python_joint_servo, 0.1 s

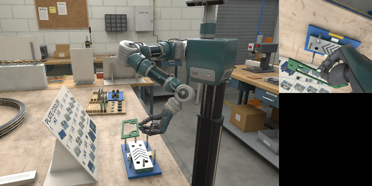R joints 94 9 -115 109 62 -100 -22, 474 -40 147, 62 -75 -22, -4 26 -97, 0, tips 15 39 124, 24 53 126, 6 54 125, -10 42 56, -22 42 51. Torso joints 813. Base. Camera 1009 478 545, -67 -67 -32, -71 71 0
arm.servo_j([1.633, 0.157, -2.004, 1.904, 1.083, -1.742, -0.379])
arm.gripper.move(0.000)
arm.move_thumb(0.015, 0.039, 0.124)
arm.move_index(0.024, 0.053, 0.126)
arm.move_middle(0.006, 0.054, 0.125)
arm.move_ring(-0.010, 0.042, 0.056)
arm.move_little(-0.022, 0.042, 0.051)
torso.move(0.813)
base.move(0.000, 0.000, 0.000)

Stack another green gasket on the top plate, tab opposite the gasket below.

arm.servo_j([1.580, 0.046, -2.044, 1.849, 1.074, -1.742, -0.457])
arm.move_thumb(0.017, 0.057, 0.117)
arm.move_index(0.021, 0.042, 0.122)
arm.move_middle(0.006, 0.045, 0.121)
arm.move_ring(-0.011, 0.042, 0.056)
arm.move_little(-0.022, 0.042, 0.050)
